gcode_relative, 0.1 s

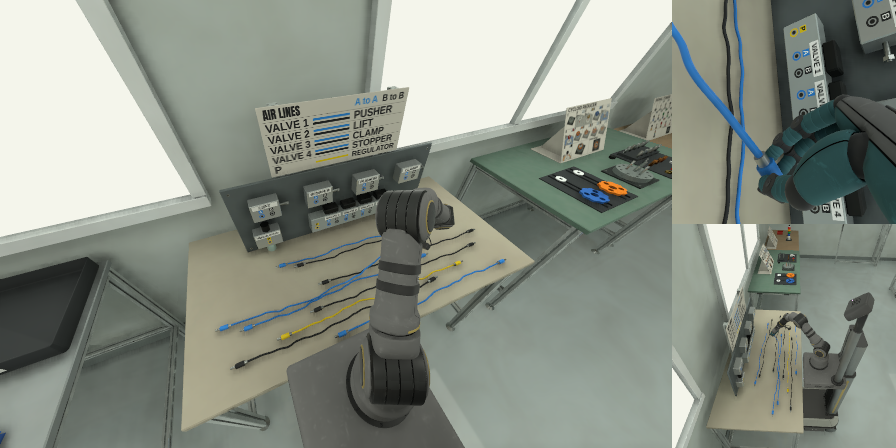R 439 -302 131, 26 -23 -94, 75 66 4, 9, tips 12 28 104, 20 50 105, 5 49 105. Base. Camera 13 126 759, 64 -27 -72, -40 -92 0

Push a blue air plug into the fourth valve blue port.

G91 G1 X10.7 Y-4.5 Z0.3 A-0.3 B-0.1 C4.1 S0.0
M100 (thumb) 0.0 1.1 0.1
M100 (index) -0.1 -1.0 0.0
